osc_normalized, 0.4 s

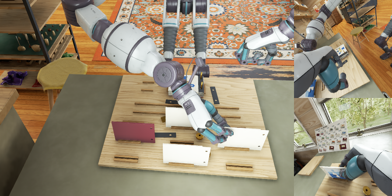R 885 122 102, 0 77 -64, 100 -1 -1, 3, tips 21 45 154, 30 68 155, 6 69 155. L 597 241 138, 0 0 -100, 1 100 0, 14, tips 24 -34 133, 26 -82 135, 9 -54 93. Base. Camera 1431 -30 772, -71 -11 -70, -11 99 -5

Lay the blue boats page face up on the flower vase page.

[-0.032, -0.019, 0.263, -0.011, 0.075, -0.015, 0.99, 0.011, 0.069, -0.027, 0.001, -0.048, -0.020, -0.001, -0.032, -0.008, 0.000, 0.000, 0.000, 0.000, 0.000, 0.000, 0.77, 0.000, 0.000, 0.000, 0.000, 0.000, 0.000, 0.000, 0.000, 0.000, 0.000, 0.000, 0.000]
